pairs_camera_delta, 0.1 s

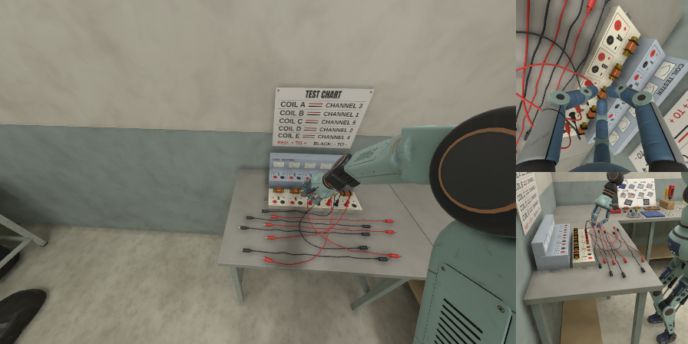R 218 85 714, -16 36 92, 7 -92 37, 15, tips 0 -16 146, 13 8 146, -13 8 147. Base. Camera 691, 0 -75 -66

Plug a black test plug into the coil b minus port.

position x=-20 y=+4 z=-1 rotation rx=-8.3 ry=+6.5 rz=+7.4 grip=-1 thumb thumb_x=+0 thumb_y=+1 thumb_z=+1 index index_x=+1 index_y=+0 index_z=+0 middle middle_x=+0 middle_y=+0 middle_z=+0 | base forward=+0 left=+0 turn_left=+0.0
